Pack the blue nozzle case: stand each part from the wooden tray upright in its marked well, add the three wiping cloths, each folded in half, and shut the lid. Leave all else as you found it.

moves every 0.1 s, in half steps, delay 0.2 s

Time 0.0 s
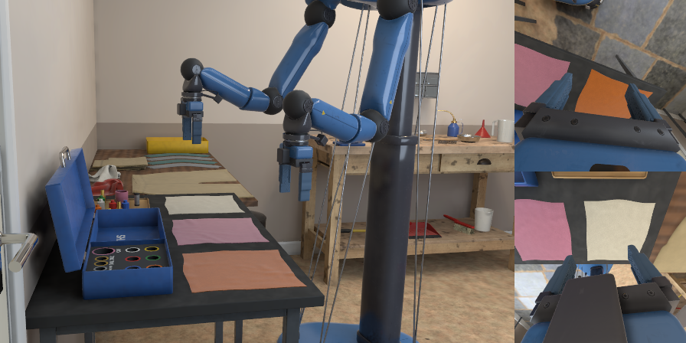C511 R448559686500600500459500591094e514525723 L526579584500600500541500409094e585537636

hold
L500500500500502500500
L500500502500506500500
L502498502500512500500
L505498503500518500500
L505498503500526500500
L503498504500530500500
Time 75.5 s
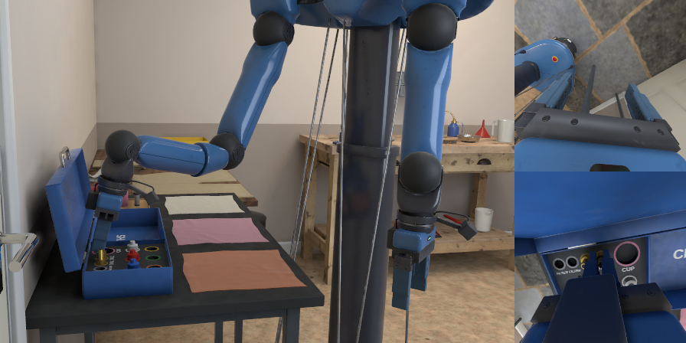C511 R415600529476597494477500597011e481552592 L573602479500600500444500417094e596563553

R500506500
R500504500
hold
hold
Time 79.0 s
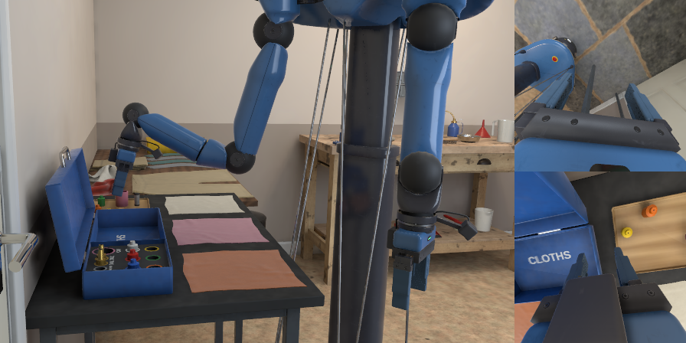C511 R400591629476597494476501597050e488561628 L573602479500600500444500417094e596563553

R478500603
R476502603
R475502601500502500503
R477502599
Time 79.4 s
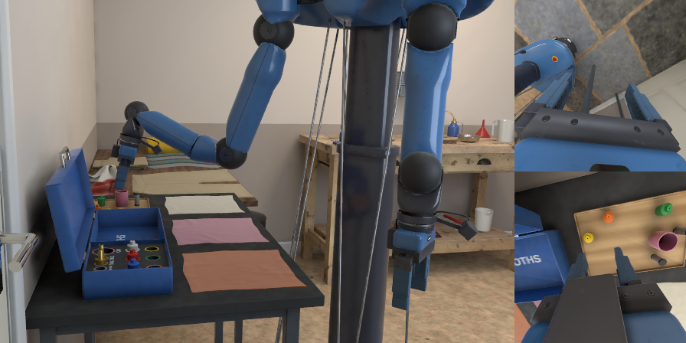C511 R395591654476597494476500597050e482559635 L573602479500600500444500417094e596563553

R476502595502500500500
R480510582
R484522567
R490536542
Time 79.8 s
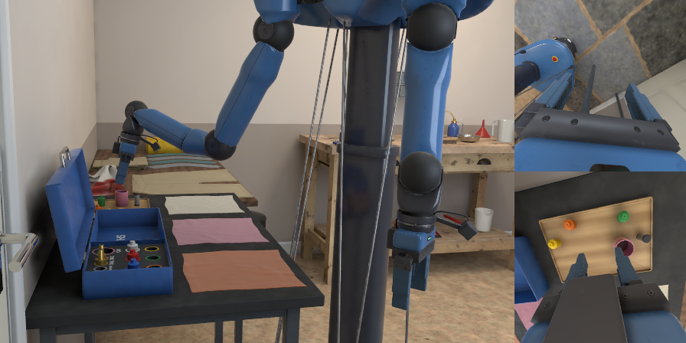C511 R390592676476597494476500597053e473554645 L573602479500600500444500417094e596563553

R495546517
R499544504
R500534500
R502522500
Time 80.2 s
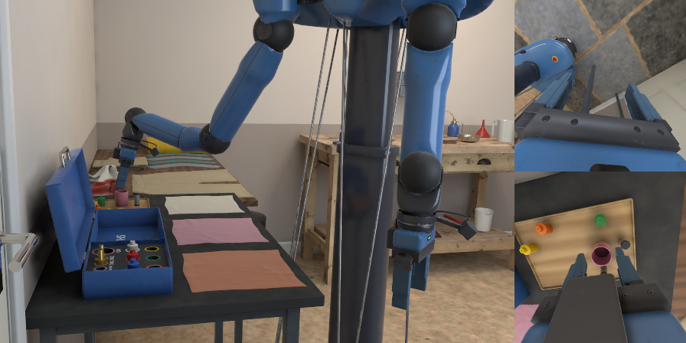C511 R387600687476597494476500597053e470551650 L573602479500600500444500417094e596563553

R502514500
hold
hold
hold
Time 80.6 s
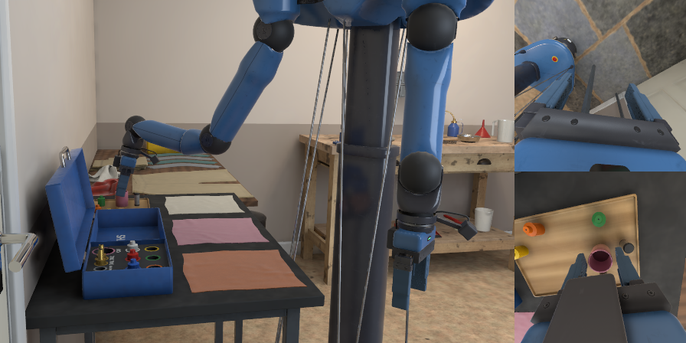C511 R387605687476597495476500597053e470551650 L573602479500600500444500417094e596563553

R500500498500500500497
R500500498500500500497
hold
hold
R500498502500500500497
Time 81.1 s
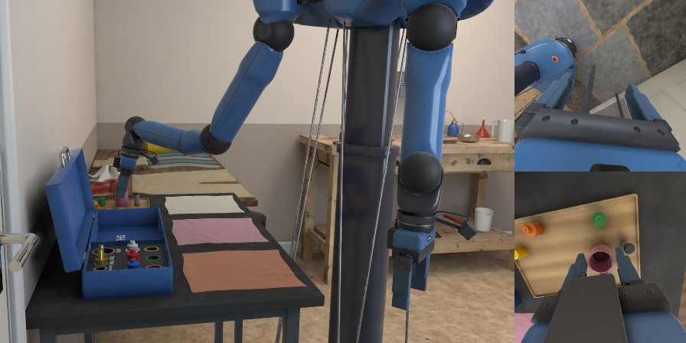C511 R387606687476597495476500597053e471551650 L573602479500600500444500417094e596563553

hold
R500500500500500500497
hold
R500500500500500500497
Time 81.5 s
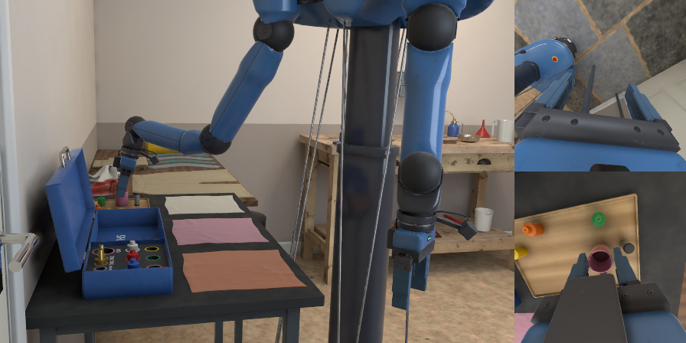C511 R387605687476597495476500597047e470551650 L573602479500600500444500417094e596563553

hold
R500500500500500500497
hold
R500500500500500500497
R500500500500500500497
R500500500500500500497
R500500500500500500497
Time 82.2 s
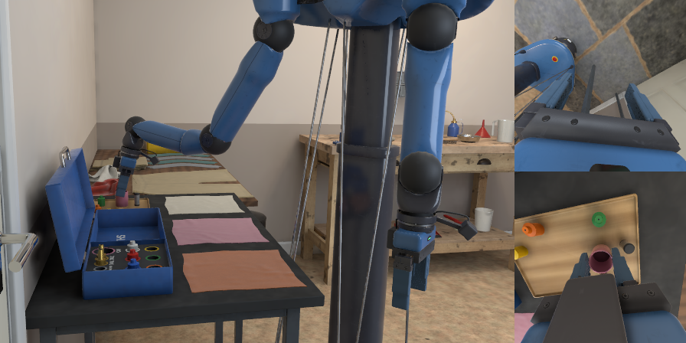C511 R387606687476597495476500597041e470551650 L573602479500600500444500417094e596563553

R500500500500500500497
R500494500500500500497
R500484500500500500497
R500470500500500500497
R500454500500500500497
R501438496500500500497
R506424485500500500497
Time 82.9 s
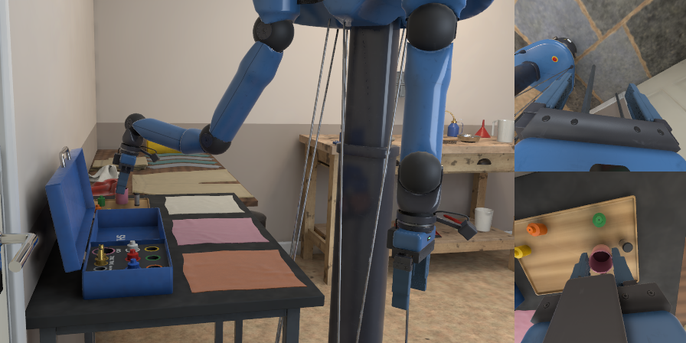C511 R387602687476597495476500597041e470551650 L573602479500600500444500417094e596563553

R510432462500500500497
R517456430500500500497
R522476407498500500497
R523488401498500500497
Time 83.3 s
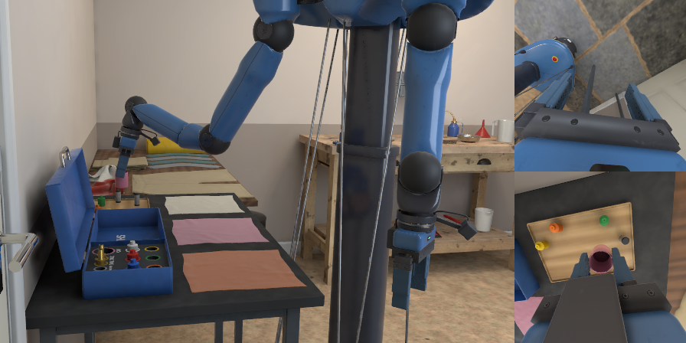C511 R388587683476597495477499597041e470552649 L573602479500600500444500417094e596563553

R523494401500500498497
R525496401500500498497
R523498401498500500497
R521498402498500500497
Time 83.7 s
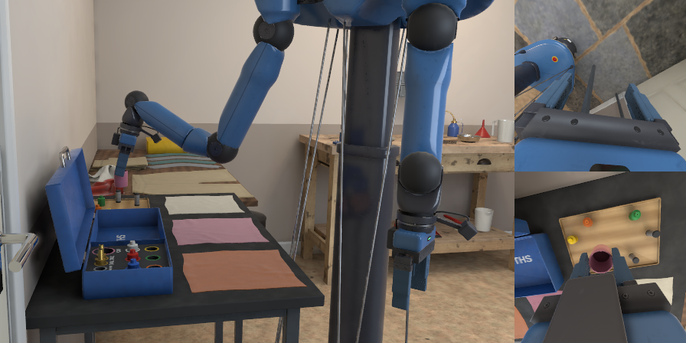C511 R393584662476597495477499597041e477557639 L573602479500600500444500417094e596563553

R519498400500500500497
R519498400500498500497
R519500400498498498497
R519500402
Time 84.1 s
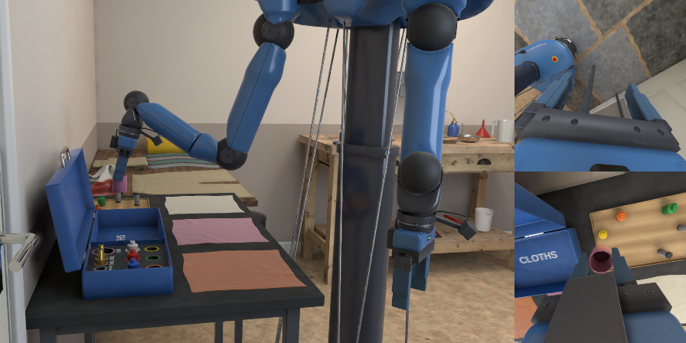C511 R398583640476597495477499597041e484560631 L573602479500600500444500417094e596563553

R519500402498500500500
R517500402498500500497
R517498402498500500497
R519498400498500500497
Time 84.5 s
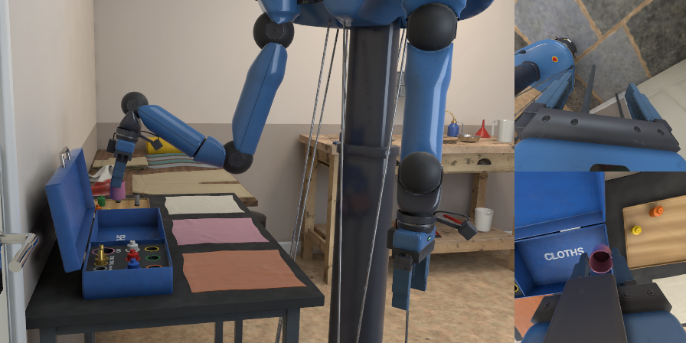C511 R402583617476597495477500597041e488561625 L573602479500600500444500417094e596563553

R519500400500500500497
R517500400500500500497
R517500402498500500497
R517498402498498500497
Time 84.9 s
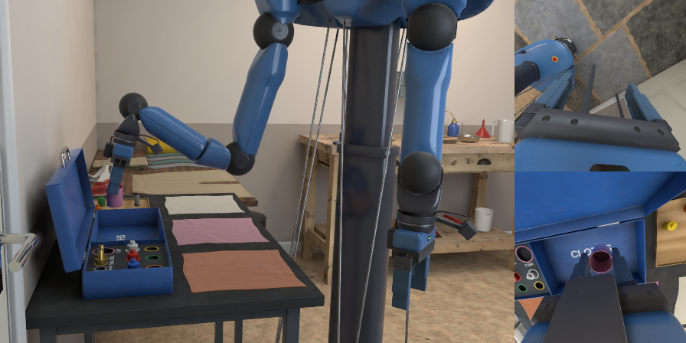C511 R406583595476597495477499597041e488561619 L573602479500600500444500417094e596563553

R517498402
R517500400
R515502401
R513504405
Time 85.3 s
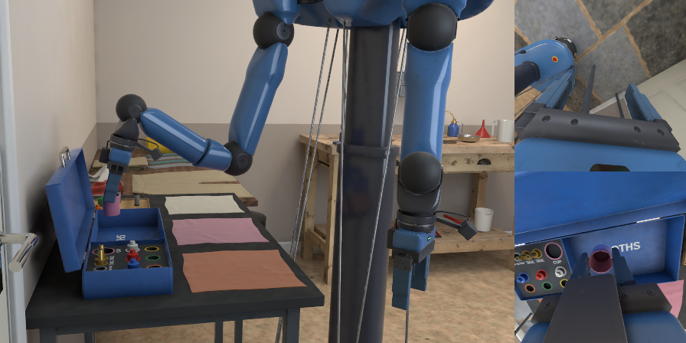C511 R410583573476597495477499597041e487560612 L573602479500600500444500417094e596563553

R511504413
R508506422
R507516438
R504530459498500500500
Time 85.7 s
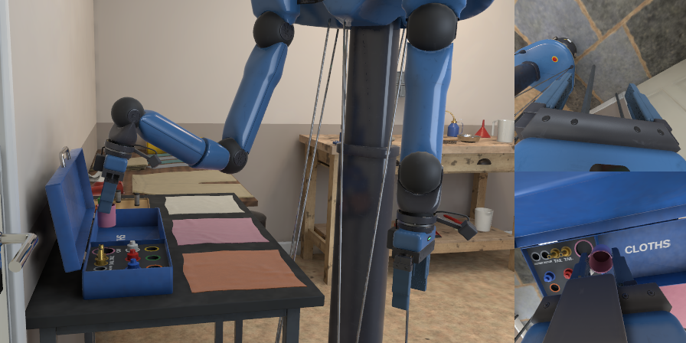C511 R412584552476597495477499597041e483557603 L573602479500600500444500417094e596563553

R501536480
R501534494
R500528500
R500518500
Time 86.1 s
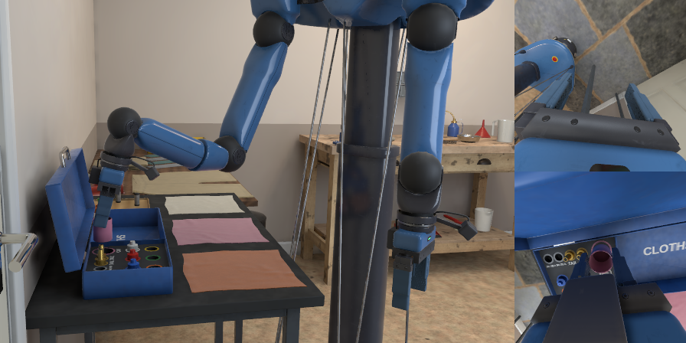C511 R413590542476597494477500597041e482555599 L573602479500600500444500417094e596563553

R500508502
hold
R500500500
hold
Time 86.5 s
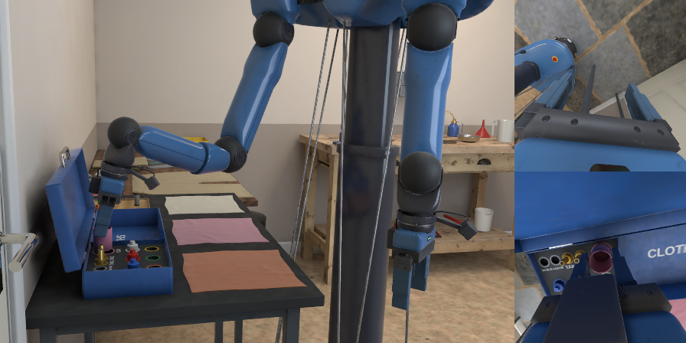C511 R413594541476597494477500597041e483556599 L573602479500600500444500417094e596563553

hold
R502502502
R503506504
hold
R500502500
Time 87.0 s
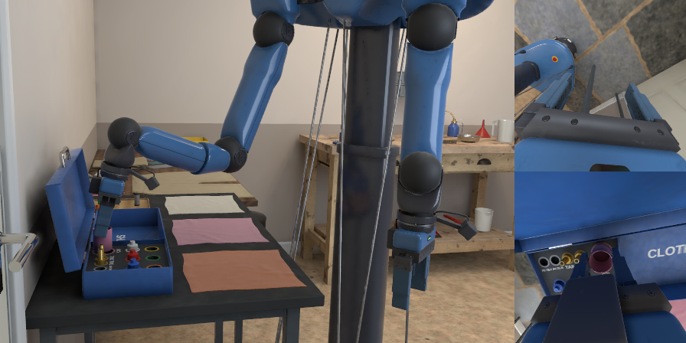C511 R413595542476597494477500597041e483556599 L573602479500600500444500417094e596563553

hold
hold
hold
hold
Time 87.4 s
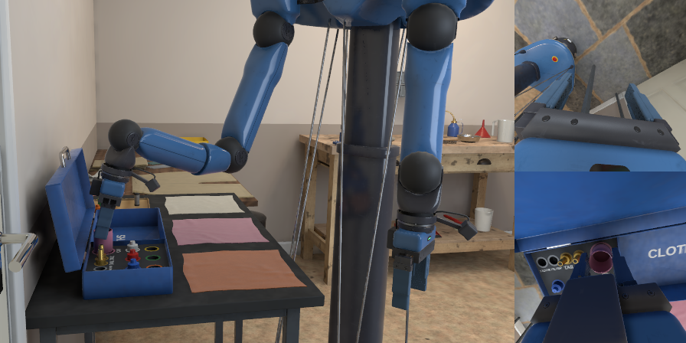C511 R413595542476597494477500597041e484556600 L573602479500600500444500417094e596563553

R502500502
R502502502
R500506500
R500508500
R500508500
R500508500
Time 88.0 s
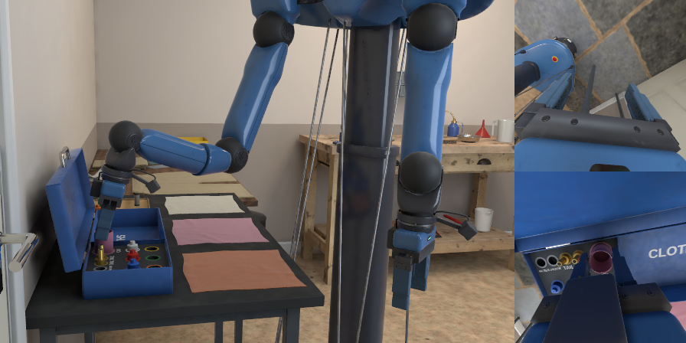C511 R413596542476597494477500597041e484556600 L573602479500600500444500417094e596563553

R500506500
R500506502
R500508502
hold
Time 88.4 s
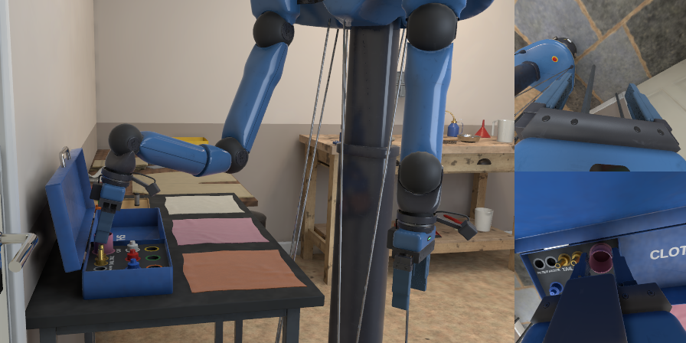C511 R413598542476597494477500597041e484556600 L573602479500600500444500417094e596563553

hold
R500500500
hold
hold
R500500500500500500510
R500500500500500500507
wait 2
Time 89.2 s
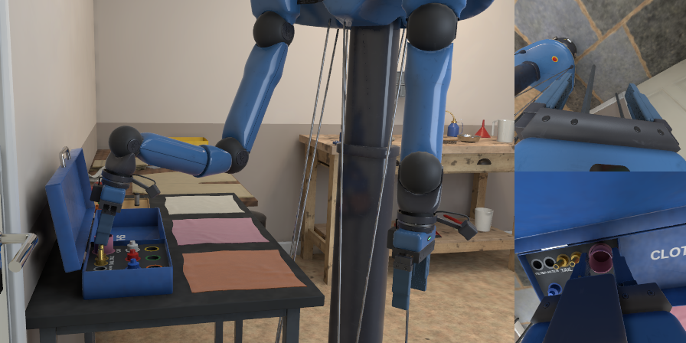C511 R413599542476597494477500597041e484556600 L573602479500600500444500417094e596563553

hold
hold
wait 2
R500490500
R500476502
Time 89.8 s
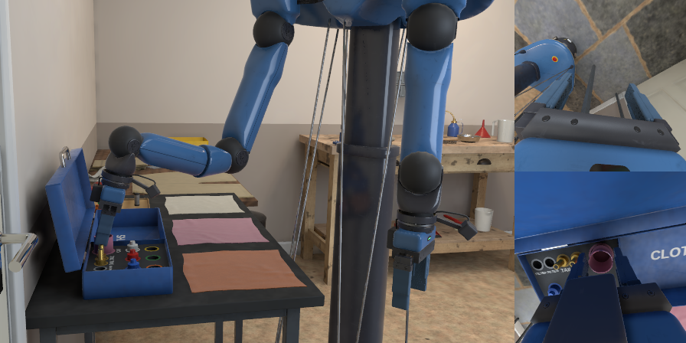C511 R413599542476597494477500597048e484556600 L573602479500600500444500417094e596563553

R500462510
R497458523
R494472554
R491492582
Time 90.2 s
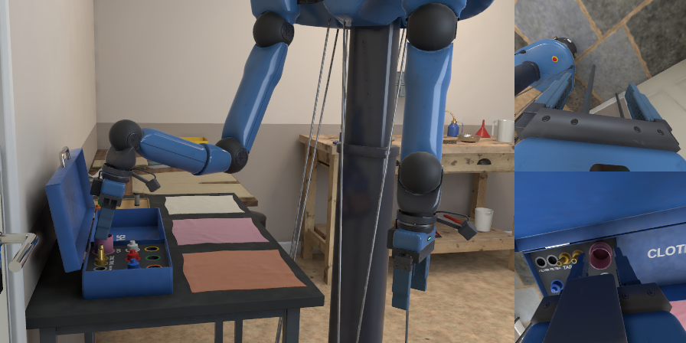C511 R413594543476597494477500597048e484556600 L573602479500600500444500417094e596563553

R487502597
R484502602500500500497
R482502604
R482502602
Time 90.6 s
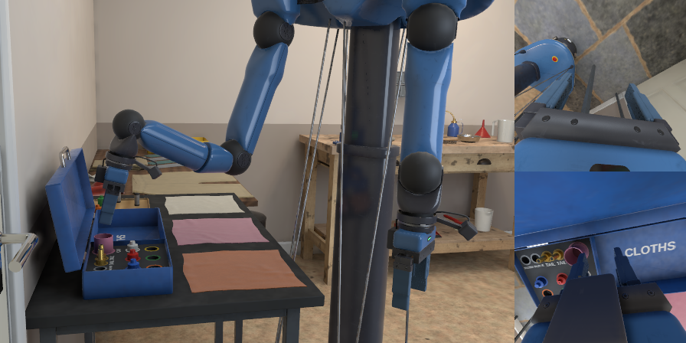C511 R411591559476597494477501597048e486559608 L573602479500600500444500417094e596563553

R479500600502502500497
R477500601
R478500603502500500500
R478500603502500500497
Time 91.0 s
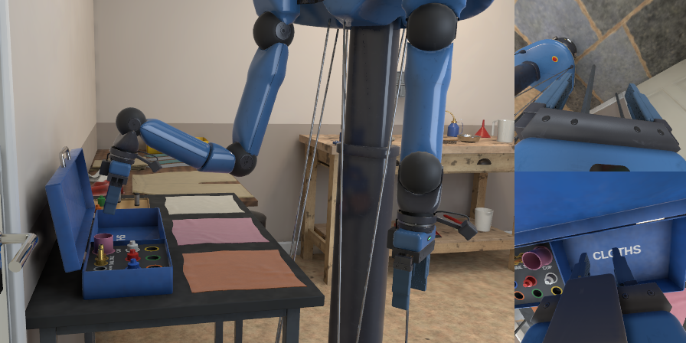C511 R407591582476597493477501597042e490561617 L573602479500600500444500417094e596563553

R476500603502500500497
R477500601500500500497
R477500601
R477500601502500502497
